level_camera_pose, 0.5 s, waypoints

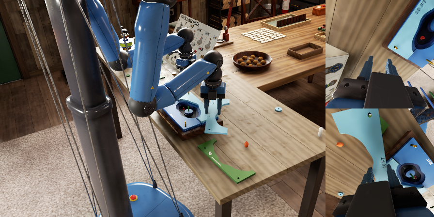R 148 723 1076, 0 100 0, -98 0 21, 40. L 61 727 1367, 0 100 -1, -68 0 -73, 39. Base. Camera 830, -4 54 84, 100 8 0
R537681519500600500402500521040 L515682592500600499432500427039 B500500500

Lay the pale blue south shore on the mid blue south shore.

R500680540500600500407500463030
